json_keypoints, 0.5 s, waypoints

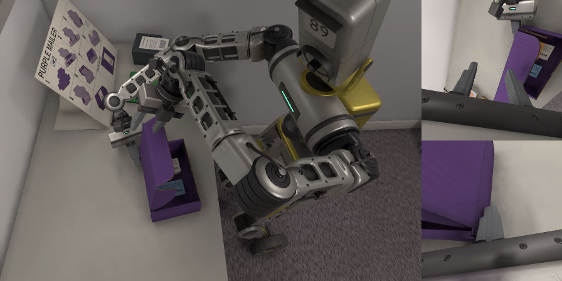R 535 -64 39, -16 77 -62, 98 21 0, 0. L 490 -21 290, 50 0 -87, -87 0 -50, 48. Base. Camera 495 419 892, -21 -50 -84, -96 27 8
{"right": {"points": [554.7, -156.8, 113.0, 525.4, -66.5, 39.0, 545.0, -62.3, 39.0]}, "left": {"points": [430.1, -20.7, 394.3, 460.4, -21.0, 273.3, 519.2, -20.9, 307.1]}, "base": [0.0, 0.0, 0.000]}

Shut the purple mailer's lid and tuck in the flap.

{"right": {"points": [555.1, -156.8, 112.7, 525.7, -66.5, 38.7, 545.3, -62.3, 38.8]}, "left": {"points": [419.2, -21.3, 362.7, 446.7, -21.5, 241.1, 506.3, -21.4, 273.5]}, "base": [0.1, 0.1, 0.000]}
